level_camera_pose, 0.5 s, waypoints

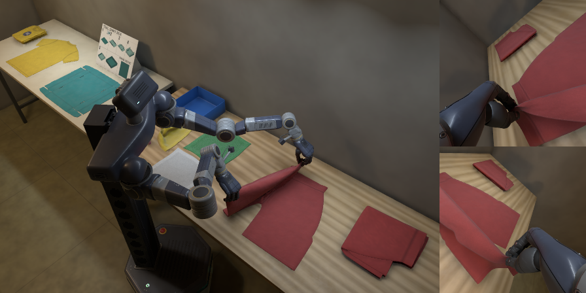R -24 1327 1058, -6 100 5, 74 8 -67, 0, tips 15 38 126, 22 52 126, 5 52 126, -12 47 122, -28 49 109. L 320 1387 1294, -7 100 5, -79 -9 61, 1, tips 15 -38 125, 19 -55 126, 5 -53 125, -12 -47 122, -28 -49 109. Base. Camera 2305, -4 69 72, 100 6 0
R494832515494600505574508433000t500500500i500500500m500500500r500500500l500500500 L580847574493600505421491561001t500500500i500500500m500500500r500500500l500500500 B500500500

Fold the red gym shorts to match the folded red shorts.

R494831515494600505574508433000t504537482i496480491m500490495r500501500 L580847574493600505421492561000t504467484i501521491m500508496
